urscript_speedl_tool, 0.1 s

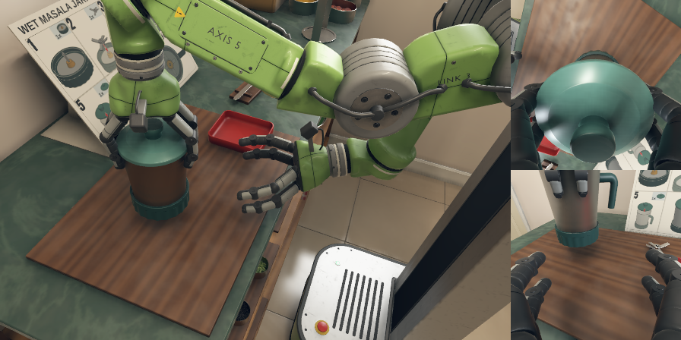R 19 482 466, -96 26 -1, -1 0 100, 118, tips 18 -67 146, 18 67 146, -18 67 146, -18 -67 146. L -131 403 424, -1 100 0, -100 -1 -10, 87, tips 19 51 147, 18 -51 146, -18 -51 147, -18 50 146. Base. Camera 568, 5 71 70, 100 -7 0

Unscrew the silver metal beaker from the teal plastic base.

speedl(in_tool([0.000, 0.000, 0.000, 0.00, 0.00, 0.00]), a=5) # right
rq_move(17) # right
set_thumb([0.000, 0.000, 0.000]) # right
set_index([0.000, 0.000, 0.000]) # right
set_middle([0.000, 0.000, 0.000]) # right
set_ring([0.000, 0.000, 0.000]) # right
speedl(in_tool([-0.123, -0.092, 0.017, 0.00, 0.01, 1.24]), a=5) # left
rq_move(112) # left
set_thumb([0.000, -0.022, -0.010]) # left
set_index([0.000, 0.026, -0.025]) # left
set_middle([0.000, 0.021, -0.025]) # left
set_ring([0.000, -0.026, -0.025]) # left
set_base([0.000, 0.000, 0.00])
